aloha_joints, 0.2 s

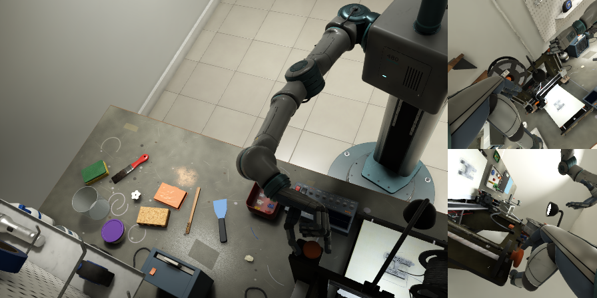R joints 97 -1 121 23 112 75 17, 727 126 1224, 71 65 -25, -67 74 5, 26, tips 15 16 122, 15 78 123, 6 36 86, -9 31 78, -18 32 70. L joints 157 60 83 91 -19 -148 99, 398 302 1366, 0 0 -100, -99 -17 0, 93, tips 15 10 122, 21 -103 119, 4 -105 123, -13 -106 119, -28 -102 98. Torso joints 787. Camera 899 263 2063, -24 -46 -85, -66 72 -21
[2.743, 1.049, 1.456, 1.587, -0.338, -2.581, 1.721, 1.00, 0.015, 0.010, 0.122, 0.021, -0.103, 0.119, 0.004, -0.105, 0.123, -0.013, -0.106, 0.119, -0.028, -0.102, 0.098, 1.691, -0.025, 2.107, 0.408, 1.948, 1.305, 0.288, 0.28, 0.015, 0.016, 0.122, 0.015, 0.078, 0.123, 0.006, 0.036, 0.086, -0.009, 0.031, 0.078, -0.018, 0.032, 0.070, 0.787]

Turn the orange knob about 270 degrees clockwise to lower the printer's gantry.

[2.743, 1.050, 1.456, 1.587, -0.338, -2.581, 1.721, 1.00, 0.015, 0.010, 0.122, 0.021, -0.103, 0.119, 0.004, -0.105, 0.123, -0.013, -0.106, 0.119, -0.028, -0.102, 0.098, 1.691, -0.025, 2.107, 0.408, 1.947, 1.305, 0.288, 0.21, 0.015, 0.020, 0.122, 0.015, 0.073, 0.123, 0.006, 0.036, 0.086, -0.008, 0.032, 0.078, -0.018, 0.032, 0.070, 0.787]
